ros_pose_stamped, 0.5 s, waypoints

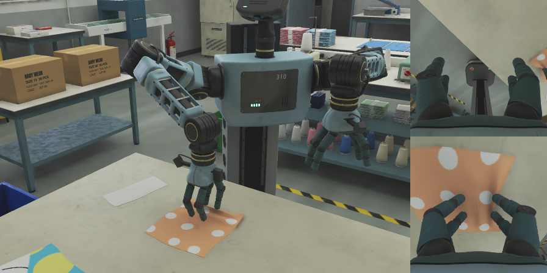R 497 -285 27, -1 1 -100, -72 69 1, 45, tips 19 -31 131, 19 31 131, -19 31 131, -19 -31 131. L 569 30 166, 0 0 -100, 0 -100 0, 112, tips 19 66 131, 19 -66 131, -19 -66 131, -19 66 131. Camera 1412 -423 593, -92 14 -37, 16 99 -2
right_pose: {position: {x: 0.4967, y: -0.2850, z: 0.0271}, orientation: {x: 0.392, y: -0.920, z: -0.005, w: 0.002}}
right_gripper: {position: 0.0452}
right_thumb: {thumb_x: 0.0186, thumb_y: -0.0306, thumb_z: 0.1312}
right_index: {index_x: 0.0186, index_y: 0.0308, index_z: 0.1309}
right_middle: {middle_x: -0.0186, middle_y: 0.0310, middle_z: 0.1311}
right_ring: {ring_x: -0.0186, ring_y: -0.0307, ring_z: 0.1311}
left_pose: {position: {x: 0.5688, y: 0.0297, z: 0.1664}, orientation: {x: -1.000, y: 0.000, z: 0.001, w: 0.001}}
left_gripper: {position: 0.1117}
left_thumb: {thumb_x: 0.0186, thumb_y: 0.0661, thumb_z: 0.1310}
left_index: {index_x: 0.0186, index_y: -0.0661, index_z: 0.1310}
left_middle: {middle_x: -0.0186, middle_y: -0.0661, middle_z: 0.1310}
left_ring: {ring_x: -0.0186, ring_y: 0.0661, ring_z: 0.1310}

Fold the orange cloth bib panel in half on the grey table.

right_pose: {position: {x: 0.4993, y: -0.2870, z: 0.0133}, orientation: {x: 0.393, y: -0.920, z: -0.003, w: 0.001}}
right_gripper: {position: 0.0454}
right_thumb: {thumb_x: 0.0186, thumb_y: -0.0311, thumb_z: 0.1312}
right_index: {index_x: 0.0186, index_y: 0.0309, index_z: 0.1308}
right_middle: {middle_x: -0.0186, middle_y: 0.0309, middle_z: 0.1311}
right_ring: {ring_x: -0.0186, ring_y: -0.0311, ring_z: 0.1310}
left_pose: {position: {x: 0.5688, y: 0.0298, z: 0.1663}, orientation: {x: -1.000, y: 0.000, z: 0.001, w: 0.001}}
